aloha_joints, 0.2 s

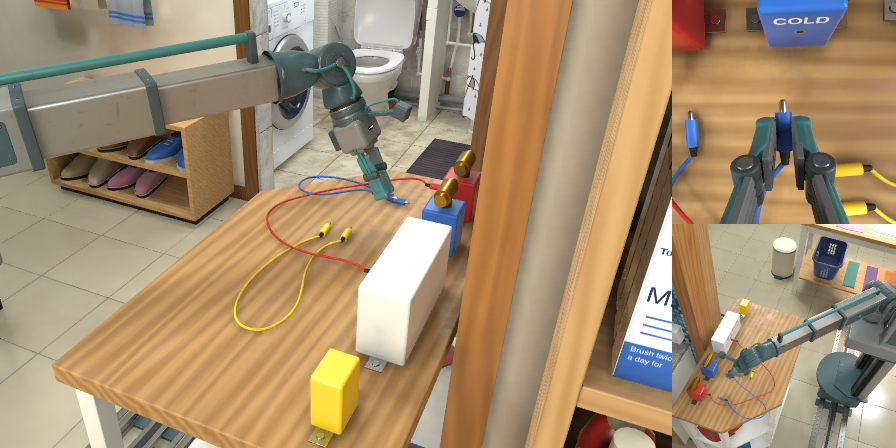R joints -51 93 148 165 -21 -76 53, 635 605 78, 46 1 -89, 1 -100 -1, 11. Torso joints 603. Base. Camera 946 -308 575, -34 79 -51, 91 41 2
[-0.897, 1.632, 0.148, 0.165, -0.372, -1.333, 0.927, 0.11, 0.603, 0.000, 0.000, 0.000]

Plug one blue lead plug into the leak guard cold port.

[-0.839, 1.650, 0.123, 0.140, -0.362, -1.331, 0.863, 0.00, 0.603, 0.000, 0.000, 0.000]
